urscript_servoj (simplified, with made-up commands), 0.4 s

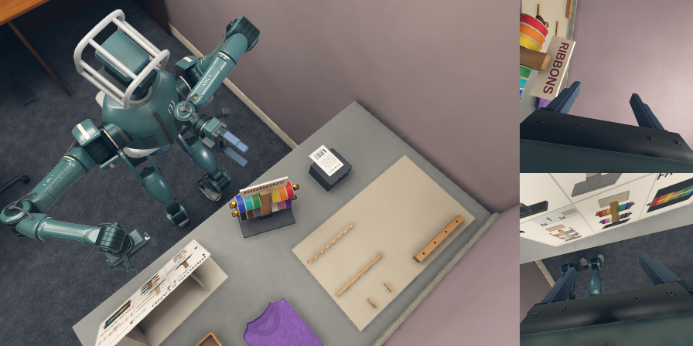R joints 126 61 -111 101 -71 98 -141, 432 -319 162, 0 0 -100, 0 -100 0, 110. L joints 151 23 -111 117 58 -86 13, 484 92 404, 98 20 -10, 10 1 100, 90. Torso joints 355. Base. Camera 861 -155 1274, -32 26 -91, 65 76 -1
right: servoj([2.1998, 1.0596, -1.9289, 1.7710, -1.2400, 1.7064, -2.4613])
right: rq_move(0)
left: servoj([2.6308, 0.4055, -1.9411, 2.0507, 1.0130, -1.5093, 0.2296])
left: rq_move(47)
set_torso([0.355])
set_base([0.000, 0.000, 0.0000])

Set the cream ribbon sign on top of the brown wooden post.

halt
